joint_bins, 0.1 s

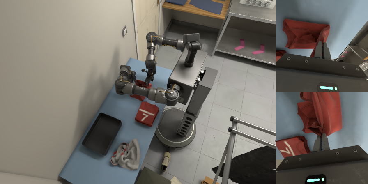R joints 91 -2 -110 118 -69 -20 23, 385 10 151, 16 14 -98, 8 -99 -12, 5. L joints 88 14 -108 86 -54 12 -12, 522 26 150, -12 -36 -93, 10 -93 35, 4. Torso joints 847. Base. Camera -61 859 1573, 29 -43 -85, -88 -47 -6

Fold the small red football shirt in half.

126 118 125 117 125 131 128 0 125 133 127 129 131 127 123 0 128 128 128 128
